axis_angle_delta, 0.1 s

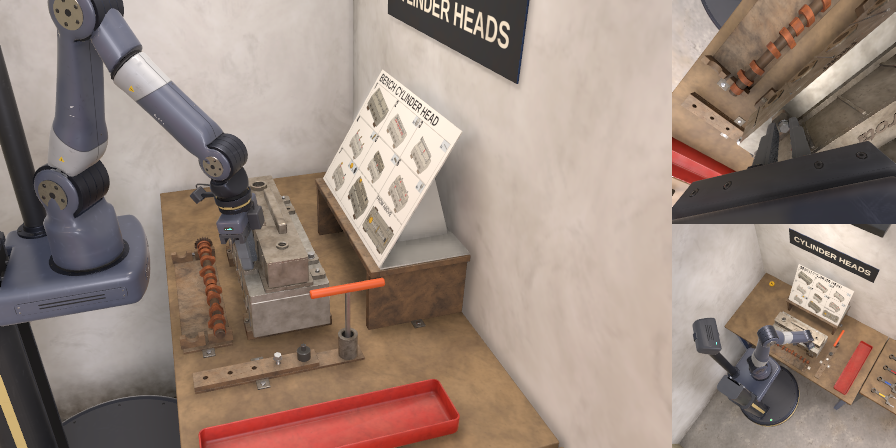R 378 -193 129, 13 -1 -99, 42 90 5, 18. Base. Camera 261 -1239 793, 24 84 -49, 96 -28 -1

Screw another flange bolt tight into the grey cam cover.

position: 0.0 0.0 0.0; rotation: 0.00 0.01 1.00 2.0; gripper: 2.6
